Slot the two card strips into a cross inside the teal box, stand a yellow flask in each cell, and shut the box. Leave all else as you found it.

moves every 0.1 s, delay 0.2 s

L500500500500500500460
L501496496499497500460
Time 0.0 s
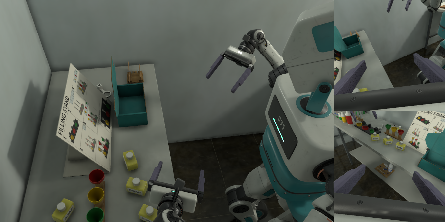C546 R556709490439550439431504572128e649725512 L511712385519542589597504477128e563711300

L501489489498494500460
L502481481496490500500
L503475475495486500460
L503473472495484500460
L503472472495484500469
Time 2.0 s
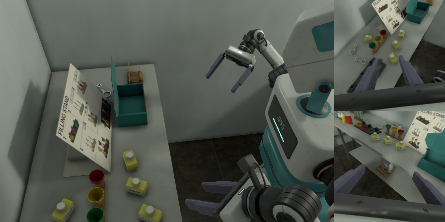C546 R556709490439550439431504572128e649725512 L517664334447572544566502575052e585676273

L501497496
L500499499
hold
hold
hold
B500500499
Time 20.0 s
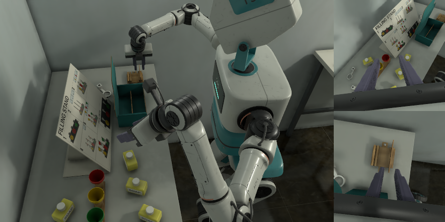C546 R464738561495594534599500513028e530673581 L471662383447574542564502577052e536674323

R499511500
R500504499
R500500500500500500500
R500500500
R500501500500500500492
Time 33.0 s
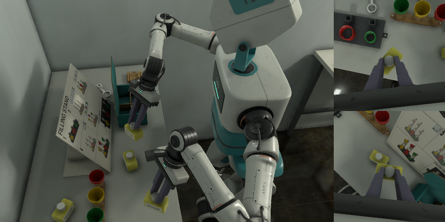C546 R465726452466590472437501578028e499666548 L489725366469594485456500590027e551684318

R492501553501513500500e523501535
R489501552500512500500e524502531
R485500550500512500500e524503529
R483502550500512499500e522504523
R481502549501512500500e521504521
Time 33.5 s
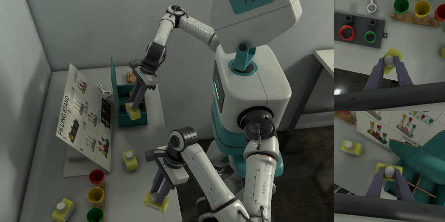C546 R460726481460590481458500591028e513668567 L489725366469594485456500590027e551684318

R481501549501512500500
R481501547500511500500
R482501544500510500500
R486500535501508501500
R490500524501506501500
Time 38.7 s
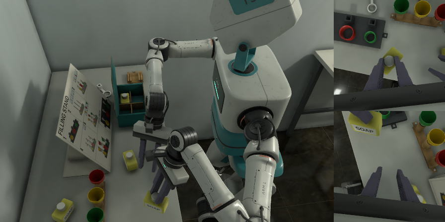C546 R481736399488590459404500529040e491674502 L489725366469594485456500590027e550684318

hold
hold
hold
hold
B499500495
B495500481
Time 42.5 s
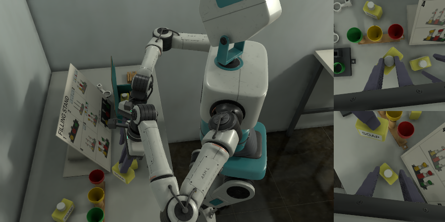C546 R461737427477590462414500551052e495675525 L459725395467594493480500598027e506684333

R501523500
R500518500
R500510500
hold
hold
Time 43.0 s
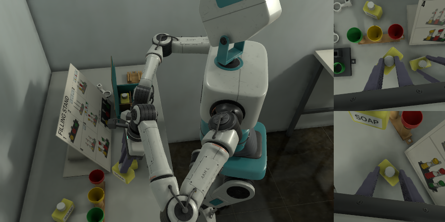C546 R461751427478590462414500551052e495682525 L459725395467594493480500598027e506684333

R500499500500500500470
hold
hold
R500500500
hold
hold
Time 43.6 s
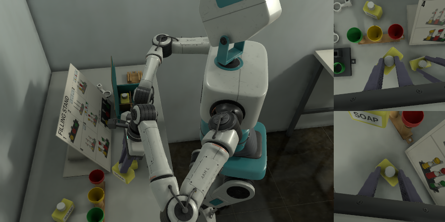C546 R461751427478590462414500551035e495682525 L459725395467594493480500598027e506684333

R500498500
R500490500
R500479502
R502471512500501500500
R504469524
R505473536500501500500
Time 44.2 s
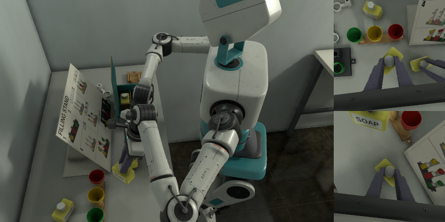C546 R461745428478590462414500551027e495678527 L459725395467594493480500598027e506684333

R507478543500501500500 L500499502
R508482546500502500500 L500499512500502500500
R508484548 L500499525500504500500
R508486549500502499500 L500499537500506500500e466503525
R508488549500503499500 L500498546500507500500e462492530
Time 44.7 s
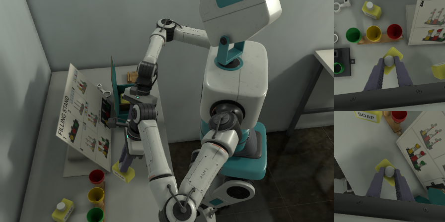C546 R464733447476590463415499553027e499673545 L459725397467594494481500598027e504685334

R508490549501503499500 L500498550500508500500e462487534
R508492550501503500500 L501498552500509500500e465482535
R509494550500504500500 L501499552501509500500e470476535
R509495550500504499500 L502498551501510500500e476474536
R509497550500504499500 L502499551501511501500e478482538
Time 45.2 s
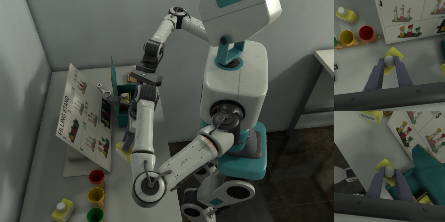C546 R469726474474590464418500557027e514671568 L460724422466594497495501600027e484681352

R508499550501504500500 L503500551501512501500
R508500550501504500500 L504499552501513500500
R509502549500504500500 L504499552501514500500
R509503549500504500500e545503520 L504501551500514500500
R509502550500503500500 L504502551500514500500
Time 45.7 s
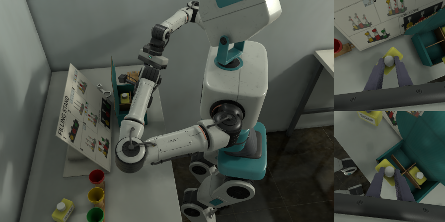C546 R475725504472590466423500564027e541674588 L461724454466594506519500598027e470674379

R508502548500503499500 L503503551501514500500
R508503544501503499500 L502504551501513500500
R506503535501503500500 L502504549501513501500
R504502524 L503504545501512501500
R502500512 L502503535501509500500
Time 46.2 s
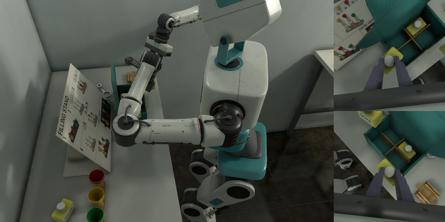C546 R479727528470590468427500568027e560676594 L463726479469594513541501591027e467674398

L501502524501506500500
L500501512501504500500
hold
L500499500
hold
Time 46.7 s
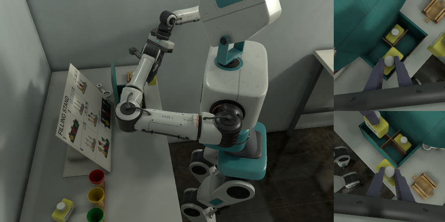C546 R480727535469590469428500570027e565676595 L464727496471594518555500584027e468675411

L500501499
L500510499
L500520498500499500500
L500528498
L500533499
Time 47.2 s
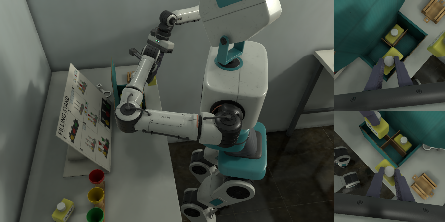C546 R481727535469590469428500570027e565676595 L464730496472594519555500584027e468677410

L500531500
L500527500
L500521500
L500515500
L500509500
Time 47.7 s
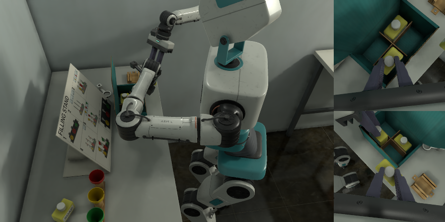C546 R480727535469590469428500570027e565676595 L464747496471594519554500584027e468686410

L500504500500500500510
L500501500500500500509
hold
hold
hold
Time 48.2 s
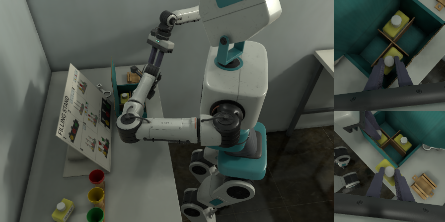C546 R481727535469590469428500570027e565676595 L464750496471594519554500584035e468687410

hold
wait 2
R493499494 L500489499e499489500
R485498487 L500477497e498483497
R478498480e469495494 L497472484e498485485
R473498476 L493474469500500501516
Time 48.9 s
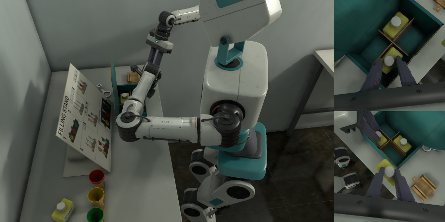C546 R477727532470590468428500569027e560677594 L464745495471594519554500584036e468683409

R472499475 L490481456
R474501477 L490490450500501501500
R479501482 L489493448
R486501488 L487495448501500500500
R493500495 L485497449
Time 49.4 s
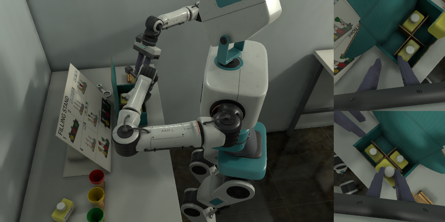C546 R463727520470590469428500569027e541675589 L459736472470593520555500583052e469679385

L483498449500501501500
R500499500 L480498450
L478498451
L476498452
L475499452500500500500e528496465
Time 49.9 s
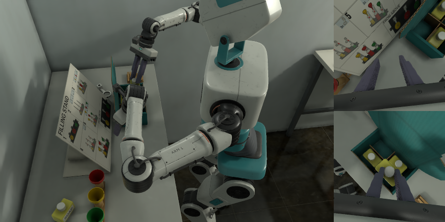C546 R461727518469590469428500570027e539675588 L450735447469593521556500583052e478680361

L474499453500501501500
L472499454
L472499454
R500500500 L472498454
L472497454500501501500
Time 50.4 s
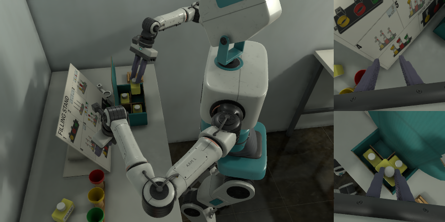C546 R461727519469590469428500570027e539675588 L433734418469592522557500582052e495680340

L472496454
L472495454500501501500
L472494454
L472494454500500501500
L472495455
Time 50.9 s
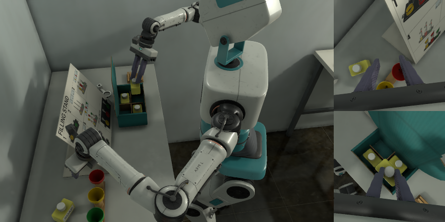C546 R461727518469590469428500570027e539675588 L417731393468592523558500581052e501680336

L472498456500501501500e494497503
L475503460
L484511474
L493517489
L497512496499500501500
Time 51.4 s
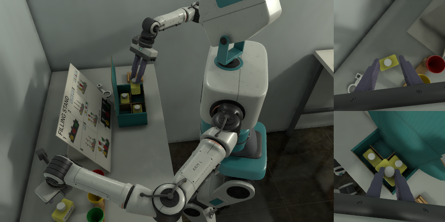C546 R461727518469590469428500570027e539675588 L404731372468592524559499581052e499679337

hold
hold
hold
R500510501
R500521501
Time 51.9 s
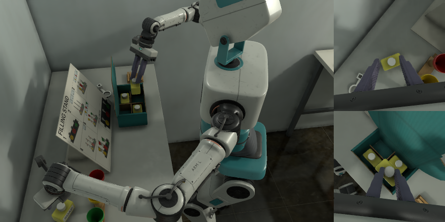C546 R461727518469590469428500570027e539675588 L403735370467591524559500581052e498680338

R500529501
R500533501 L500502500
R500532501e502508501 L501511501
R500527501 L502520502
R500521500 L503525502
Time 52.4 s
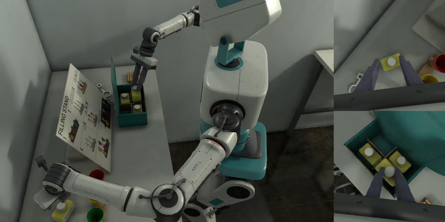C546 R461743519470590468428500569027e540680588 L403737371467591524559500581052e499681338

R500516500 L502526502
R499508500 L501524501
R500504500 L500519501
L500510500
hold
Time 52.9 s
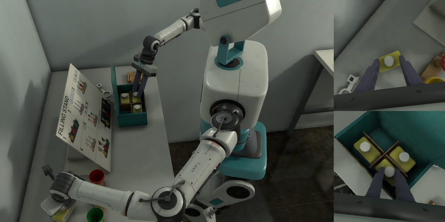C546 R461750519469590469428500570027e540683588 L404749371467592524559500581052e499684337

hold
R501501500500500500510 L500499500500500500470
R501501500500500500509
hold
R500501500
hold
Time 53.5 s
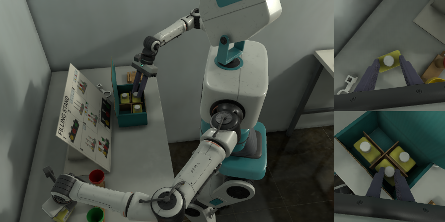C546 R461750519469590468428500570028e540683588 L404751371467591524559500581052e499684337

hold
hold
L500500500500500500494
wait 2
R500489500 L500489500
R500478500 L500477501
R499471504501495499500 L503467508500498500500
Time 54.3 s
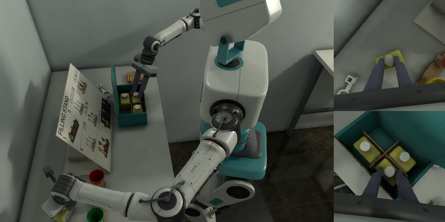C546 R461749519469590469428500570036e540682588 L404749371467592524559500581027e499684337

R497469508503489497490 L508463516500496500500
R496470510504485497500 L513465527500495500500
R495474512504483497500 L518472536501495500500
R493476515504483497500 L520478541501494500500
R491476517504483498500 L521482543500494500500
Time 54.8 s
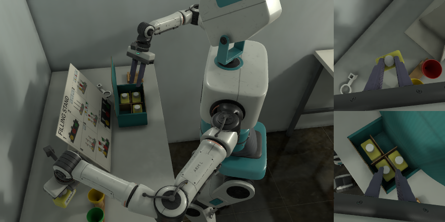C546 R460733523480592468415500553026e536677586 L410732383465591521553500585027e500680336

R489473519504483499500 L522486544500495500500
R487470521504483499500 L523488544501495500500
R483470521503483499500 L525490543501495499500
R479472520503483499500 L526493543500495499500
R472476518504483500500 L526494543500495500500
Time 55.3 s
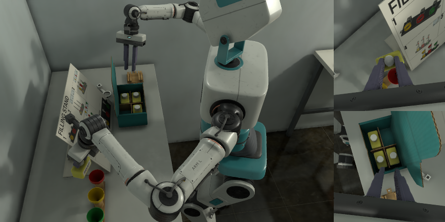C546 R453717534493595469403500523026e526670580 L423724406463591517544501590027e496678339

R467481516504484500500 L527495542501495500500
R469490513504485500500 L526497539501495499500
R472498511504487501500 L524498535501496499500
R479506509503490501500 L526499536501496500500
R489515505503494501500 L528499539501496500500e481485525
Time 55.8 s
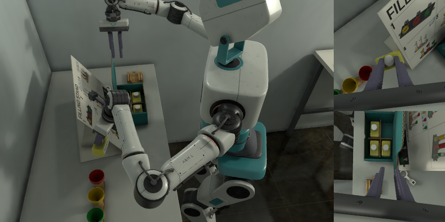C546 R439709541502596473400501495026e512664564 L436722426462591513535501594027e488677347

R496516503 L529500541501496500500
R499509502 L529501542500495500500
R499502501 L528502543500495499500
L525502544501495499500
L520502546501495500500
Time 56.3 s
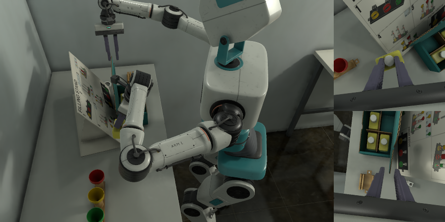C546 R435714543504597476401501487026e506665555 L452722448460591510527501596027e476672364

L515503547500495500500
L505504548500495500500
L491505547501495500500
L483506545501495500500
L480507543501495500500
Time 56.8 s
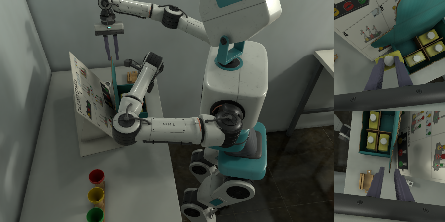C546 R435714544503597476401500488026e506665555 L459724474460592506517501598027e468671395

L481505537501496501500
L485503527501497501500
L491502516
L495501506
hold
